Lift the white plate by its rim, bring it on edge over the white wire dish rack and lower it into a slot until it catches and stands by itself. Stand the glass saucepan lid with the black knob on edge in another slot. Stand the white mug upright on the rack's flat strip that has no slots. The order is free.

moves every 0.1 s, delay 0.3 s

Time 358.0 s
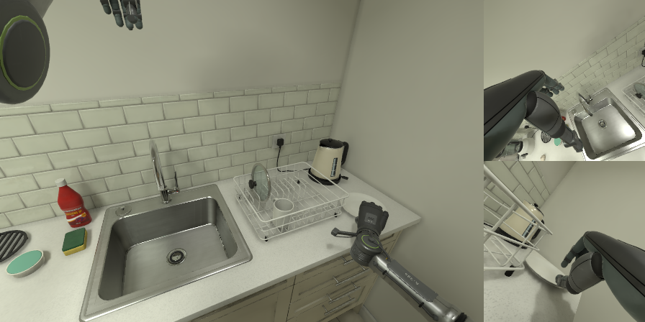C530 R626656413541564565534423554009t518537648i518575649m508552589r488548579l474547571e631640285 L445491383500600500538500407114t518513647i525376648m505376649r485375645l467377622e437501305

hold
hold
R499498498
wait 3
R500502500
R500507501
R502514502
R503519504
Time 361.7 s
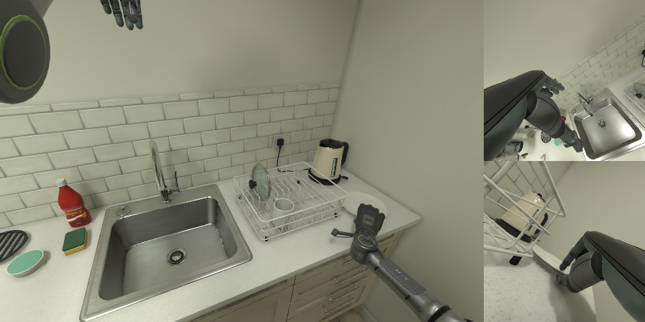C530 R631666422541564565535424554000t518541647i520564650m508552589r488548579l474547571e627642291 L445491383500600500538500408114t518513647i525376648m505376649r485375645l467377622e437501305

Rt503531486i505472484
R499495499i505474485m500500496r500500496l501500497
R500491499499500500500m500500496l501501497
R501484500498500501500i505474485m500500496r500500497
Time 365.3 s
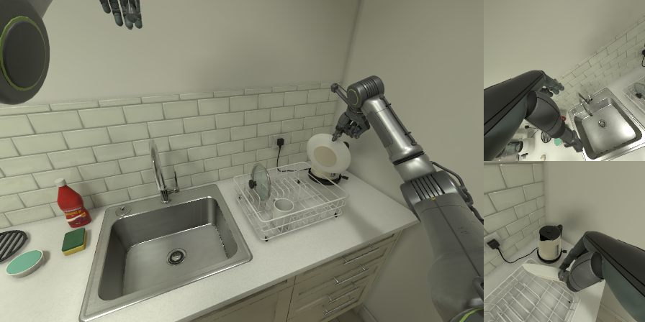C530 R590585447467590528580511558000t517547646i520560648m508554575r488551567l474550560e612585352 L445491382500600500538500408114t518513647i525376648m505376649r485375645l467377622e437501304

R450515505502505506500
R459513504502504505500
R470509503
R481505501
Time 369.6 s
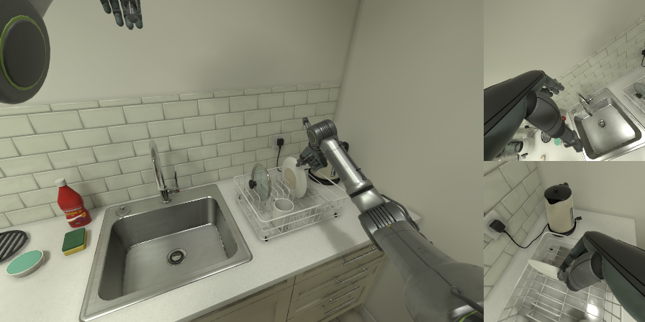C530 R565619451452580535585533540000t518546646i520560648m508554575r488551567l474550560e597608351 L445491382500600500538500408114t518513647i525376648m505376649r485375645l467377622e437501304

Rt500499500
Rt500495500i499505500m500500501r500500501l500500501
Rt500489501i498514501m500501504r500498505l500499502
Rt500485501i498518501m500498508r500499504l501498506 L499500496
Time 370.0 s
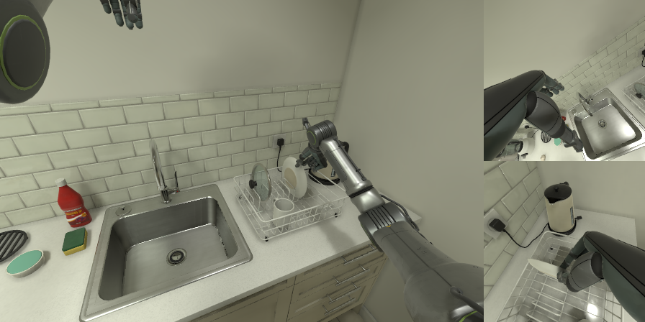C530 R565619451452581535585533540000t518544646i520562648m508554575r488551567l474550560e597608350 L445491382500600500538500408114t518513647i525376648m505376649r485375645l467377622e438501304

Rt500491501i499512501m500499505r500498508l500499504
Rt500498501m499499507l501498506
Rm499499506r500499505l501499505
R500496498l501499503
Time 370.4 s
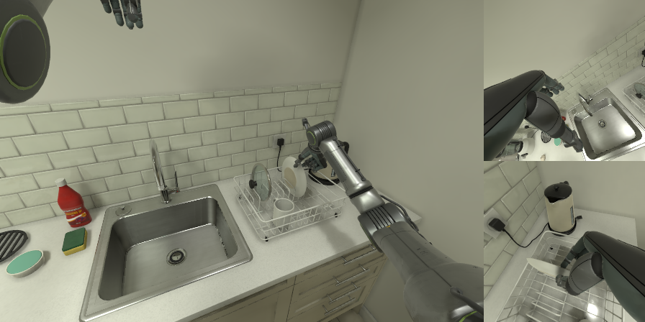C530 R565620451452581535585533540016t518531647i518577649m508553581r488549571l474548565e597608350 L445491382500600500538500407114t518513647i525376648m505376649r485375645l467377622e437501304

R501492497m500500503r500500502l500500502
R503484495
R506474493
R508464491500501500500 L499499497
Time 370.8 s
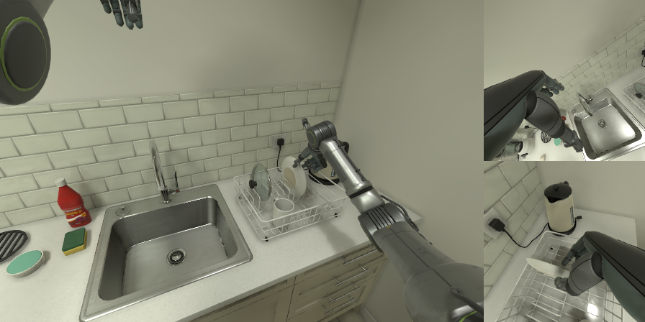C530 R565619451452581535585533540016t518532648i518580649m507551587r488548577l475547570e597608350 L445491382500600500538500407114t518513647i525376648m505376649r485375645l467377622e437501304

R509457490501502499500
R509456489504504497500
R507462490508507495500
R503471492511510493500
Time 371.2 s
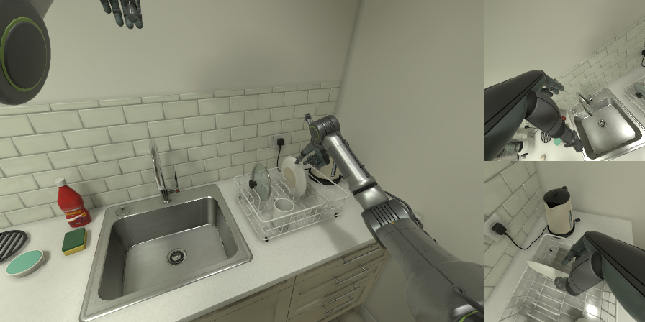C530 R567611449453580536586533540016t518532648i518580649m507552588r488548578l474547571e600603351 L445491382500600500538500408114t518513647i525376648m505376649r485375645l467377622e438501304

R499479494514512491500
R496484495516513490500
R495486495517514489500
R495485495517515489500 L499500497
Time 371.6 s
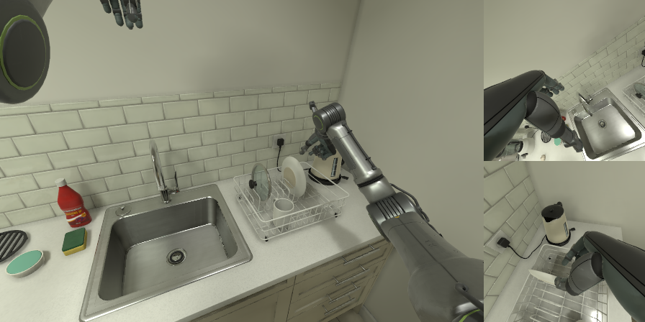C530 R570600448461579546590524535016t518532648i518580649m507552588r488548578l474547571e600602352 L445491382500600500538500408114t518513647i525376648m505376649r485375645l467377622e437501304

R495483495517516489500
R495480496517515489500
R495477496516515489500
R496477497514513490500
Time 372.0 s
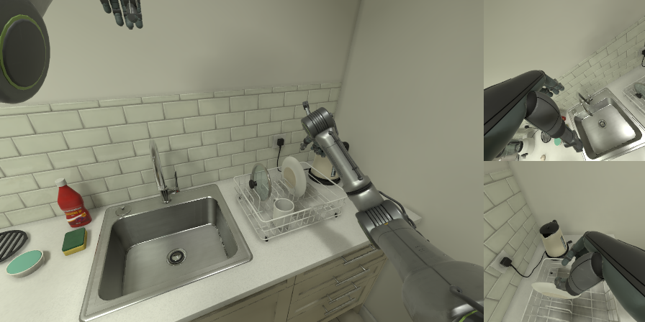C530 R570594447478572566597508523016t518532648i518580649m507552588r488548578l474547571e592610351 L445491382500600500538500408114t518513647i525376648m505376649r485375645l467377622e438501304

R496479497511510492500
R497484497508507494500
hold
hold
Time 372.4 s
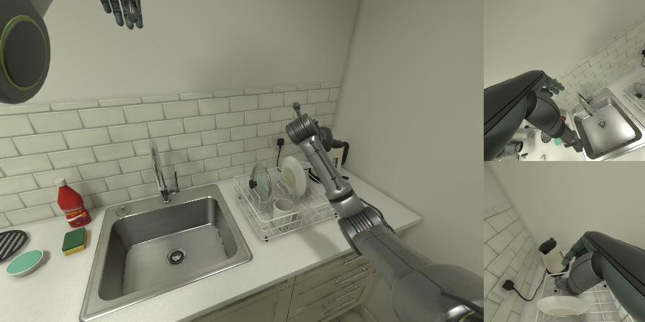C530 R570587447498561579599494508016t518532648i518580649m507552588r488548578l474547571e581614352 L445491382500600500538500408114t518513647i525376648m505376649r485375645l467377622e438501304

hold
hold
hold
hold
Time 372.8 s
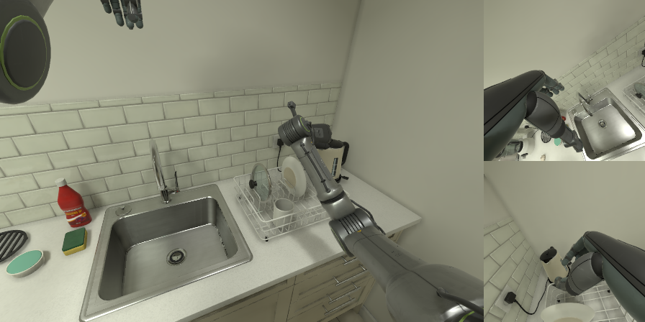C530 R570584447503557582599490503016t518532648i518580649m507552588r488548578l474547571e579615352 L445491382500600500538500408114t518513647i525376648m505376649r485375645l467377622e438501304

hold
hold
hold
hold
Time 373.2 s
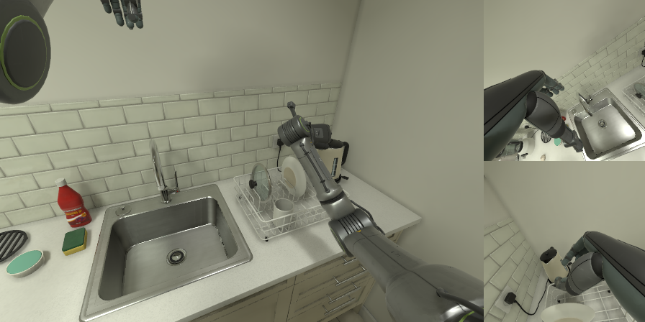C530 R570584447503557582599490503016t518532648i518580649m507552588r488548578l474547571e578615352 L445491382500600500538500408114t518513647i525376648m505376649r485375645l467377622e438501304

hold
hold
hold
hold
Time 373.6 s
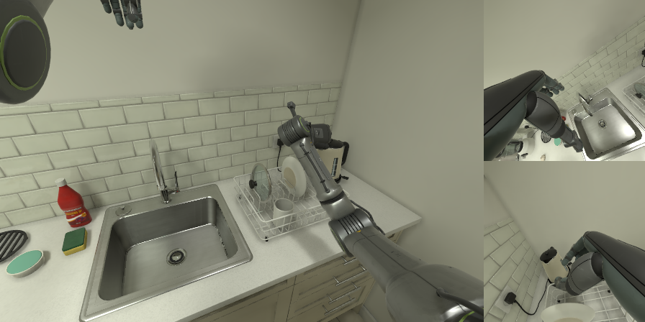C530 R570584447503557582599490503016t518532648i518580649m507552588r488548578l474547571e579615352 L445491382500600500538500408114t518513647i525376648m505376649r485375645l467377622e438501304

done
